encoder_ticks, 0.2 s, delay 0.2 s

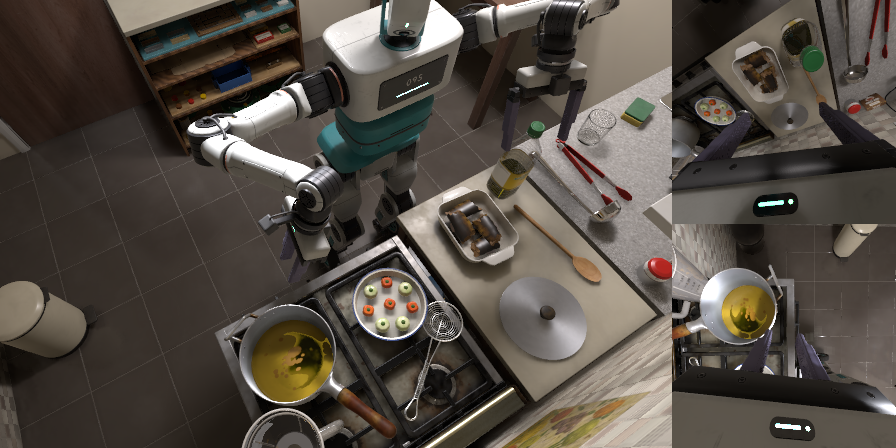R joints 136 66 -116 94 -88 115 -61, 410 -488 1163, -3 -31 -95, -99 15 -1, 45. L joints 127 41 -86 107 -72 94 -129, 440 133 1231, 35 -11 -93, 31 95 0, 128. Torso joints 399. Base. Camera 763 -569 1978, -42 23 -88, 50 87 -1
3600,2804,732,3119,1047,3358,1355,45,3490,2512,1065,3264,1231,3114,585,128,399,0,0,2048

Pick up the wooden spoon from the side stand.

3598,2800,732,3118,1048,3358,1357,45,3489,2513,1066,3266,1230,3113,585,128,399,0,0,1947
